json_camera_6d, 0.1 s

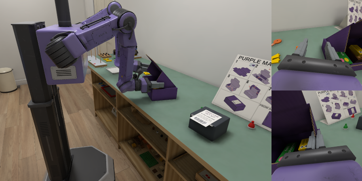R 146 -34 989, 99 -2 17, 16 44 -88, 6. L 101 -156 1232, 98 17 9, -1 48 -88, 60. Base. Camera 1274, 1 -91 -42
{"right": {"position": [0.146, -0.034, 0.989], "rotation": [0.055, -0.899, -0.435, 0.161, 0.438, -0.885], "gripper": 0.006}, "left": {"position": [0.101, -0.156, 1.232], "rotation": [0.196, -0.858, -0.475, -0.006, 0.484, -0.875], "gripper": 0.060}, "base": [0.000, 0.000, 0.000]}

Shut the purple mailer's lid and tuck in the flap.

{"right": {"position": [0.145, -0.033, 0.987], "rotation": [0.044, -0.910, -0.411, 0.183, 0.412, -0.893], "gripper": 0.000}, "left": {"position": [0.112, -0.185, 1.226], "rotation": [0.327, -0.690, -0.645, -0.320, 0.561, -0.763], "gripper": 0.060}, "base": [0.000, 0.000, 0.000]}
